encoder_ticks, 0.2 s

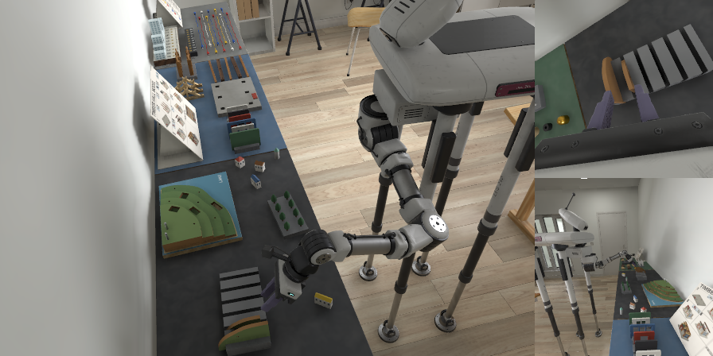R joints -102 74 68 96 -78 -74 18, 661 465 145, 62 7 -78, -7 -99 -15, 34. Torso joints 599. Base. Camera 637 1021 1084, -2 -74 -68, -99 10 -8
890,2886,2825,3144,1159,1203,2257,34,599,0,0,2048

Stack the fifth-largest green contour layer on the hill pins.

907,2916,2816,3068,1121,1146,2228,34,599,0,0,2048
